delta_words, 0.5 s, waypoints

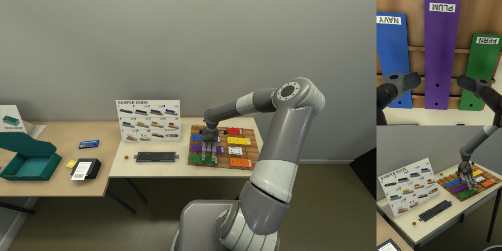R 132 838 543, 0 100 -1, -9 -1 -100, 53, tips 0 -40 162, 30 119 162, 0 37 165, -30 119 162. Base. Camera 901, 0 76 65, 100 0 0

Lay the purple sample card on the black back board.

R down 14 tipaway 0 open 2t500500500i500506495m500501499r500506494 B500500500
